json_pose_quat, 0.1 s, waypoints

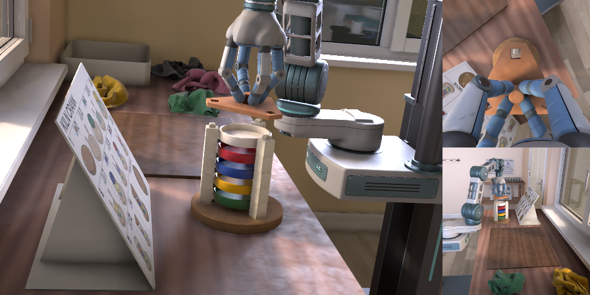R 421 348 249, 0 0 -100, -21 98 0, 19, tips 0 -19 157, 20 0 157, 0 19 157, -18 0 157. Camera 650 1476 509, -15 -94 -31, -99 13 9
{"arm": {"position": [0.421, 0.348, 0.249], "rotation": [0.001, -0.103, 0.995, 0.000], "gripper": 0.019, "thumb": [0.000, -0.019, 0.157], "index": [0.020, 0.000, 0.157], "middle": [0.000, 0.019, 0.157], "ring": [-0.018, 0.000, 0.157]}}

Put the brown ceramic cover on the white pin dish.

{"arm": {"position": [0.421, 0.348, 0.237], "rotation": [0.001, -0.103, 0.995, 0.001], "gripper": 0.005, "thumb": [0.000, -0.006, 0.150], "index": [0.000, 0.000, 0.146], "middle": [0.000, -0.001, 0.146], "ring": [0.002, 0.000, 0.146]}}
